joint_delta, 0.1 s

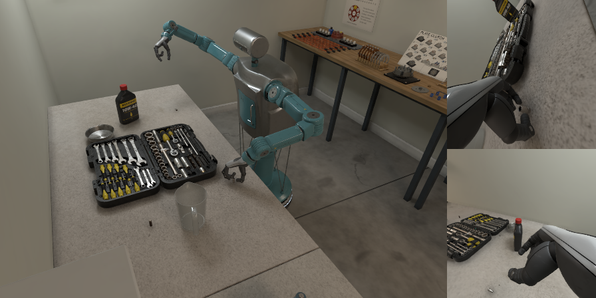R joints 143 76 -100 81 125 -77 18, 520 -393 1141, -5 62 -78, 100 8 0, 21, tips 15 22 124, 15 72 125, 6 44 74. L joints 43 91 -37 93 111 -47 -57, 506 509 859, 18 18 -97, -70 71 0, 13, tips 17 -27 106, 17 -67 108, 6 -43 74. Torso joints 192. Base. Camera 1024 1474 1807, -36 -74 -57, -90 43 1

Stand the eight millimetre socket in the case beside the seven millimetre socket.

R500500500500500500500499t500500500i500499500m500500500 L500500500500500500500493t500495500i500505500m500500500 B500500500
